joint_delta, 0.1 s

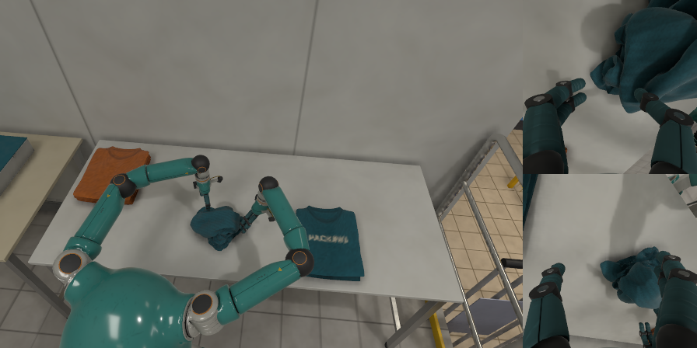R joints 113 78 -70 93 109 -94 -98, 535 -259 149, -5 13 -99, -77 63 12, 126, tips 0 -75 146, 12 74 147, -12 74 147. L joints 124 33 -77 64 -81 93 -87, 588 -3 121, 0 -1 -100, -82 -57 0, 69, tips 0 44 146, 12 -42 147, -12 -42 147. Torso joints 374. Base. Camera -233 -464 1332, 65 17 -74, 29 -96 4

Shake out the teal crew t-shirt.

R551478447494491501474500 L498499500499500499500501t500499500i500500500m500500500
